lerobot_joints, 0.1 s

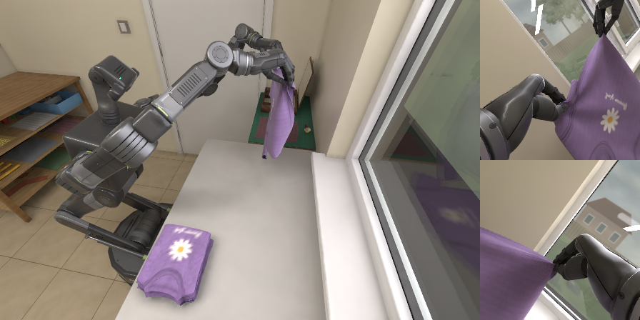R joints 139 8 -88 54 -106 48 -141, 698 47 496, 61 26 -74, 69 28 67, 0, tips 14 39 125, 21 49 125, 5 51 127, -12 46 122, -27 49 110. L joints 113 44 -36 55 90 -76 -25, 663 343 439, 50 -35 -79, -64 46 -61, 0, tips 18 -38 124, 22 -52 126, 7 -48 124, -12 -47 122, -28 -49 109. Torso joints 150. Base. Camera 666 -625 749, -12 74 -66, 99 17 1
{"right_j1.pos": 139.1, "right_j2.pos": 7.9, "right_j3.pos": -87.8, "right_j4.pos": 54.3, "right_j5.pos": -105.6, "right_j6.pos": 47.5, "right_j7.pos": -141.0, "right_grip.pos": 0, "right_thumb_x.pos": 14.3, "right_thumb_y.pos": 38.9, "right_thumb_z.pos": 124.6, "right_index_x.pos": 21.4, "right_index_y.pos": 49.0, "right_index_z.pos": 125.2, "right_middle_x.pos": 4.9, "right_middle_y.pos": 50.5, "right_middle_z.pos": 127.0, "right_ring_x.pos": -12.4, "right_ring_y.pos": 46.5, "right_ring_z.pos": 122.0, "right_little_x.pos": -27.1, "right_little_y.pos": 49.2, "right_little_z.pos": 109.5, "left_j1.pos": 113.5, "left_j2.pos": 43.7, "left_j3.pos": -36.0, "left_j4.pos": 54.5, "left_j5.pos": 90.1, "left_j6.pos": -75.8, "left_j7.pos": -24.6, "left_grip.pos": 0, "left_thumb_x.pos": 17.7, "left_thumb_y.pos": -38.3, "left_thumb_z.pos": 124.1, "left_index_x.pos": 22.4, "left_index_y.pos": -51.8, "left_index_z.pos": 126.1, "left_middle_x.pos": 6.8, "left_middle_y.pos": -48.0, "left_middle_z.pos": 124.3, "left_ring_x.pos": -12.3, "left_ring_y.pos": -47.3, "left_ring_z.pos": 121.9, "left_little_x.pos": -27.8, "left_little_y.pos": -49.0, "left_little_z.pos": 108.7, "t1.pos": 150.2, "forward.pos": 0.0, "left.pos": 0.0, "turn_left.pos": 0.0}

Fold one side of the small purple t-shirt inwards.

{"right_j1.pos": 139.2, "right_j2.pos": 7.6, "right_j3.pos": -87.8, "right_j4.pos": 54.2, "right_j5.pos": -105.7, "right_j6.pos": 47.6, "right_j7.pos": -140.9, "right_grip.pos": 0, "right_thumb_x.pos": 21.6, "right_thumb_y.pos": 83.6, "right_thumb_z.pos": 97.0, "right_index_x.pos": 17.8, "right_index_y.pos": 22.6, "right_index_z.pos": 110.4, "right_middle_x.pos": 5.0, "right_middle_y.pos": 34.7, "right_middle_z.pos": 117.7, "right_ring_x.pos": -12.4, "right_ring_y.pos": 46.4, "right_ring_z.pos": 122.0, "right_little_x.pos": -27.0, "right_little_y.pos": 49.1, "right_little_z.pos": 109.5, "left_j1.pos": 113.4, "left_j2.pos": 43.9, "left_j3.pos": -35.8, "left_j4.pos": 54.3, "left_j5.pos": 90.3, "left_j6.pos": -75.9, "left_j7.pos": -24.8, "left_grip.pos": 0, "left_thumb_x.pos": 22.1, "left_thumb_y.pos": -81.0, "left_thumb_z.pos": 98.2, "left_index_x.pos": 18.2, "left_index_y.pos": -24.2, "left_index_z.pos": 111.5, "left_middle_x.pos": 4.7, "left_middle_y.pos": -37.5, "left_middle_z.pos": 118.1, "left_ring_x.pos": -12.4, "left_ring_y.pos": -47.3, "left_ring_z.pos": 121.9, "left_little_x.pos": -27.7, "left_little_y.pos": -48.9, "left_little_z.pos": 108.8, "t1.pos": 150.2, "forward.pos": -0.1, "left.pos": 0.2, "turn_left.pos": 0.1}
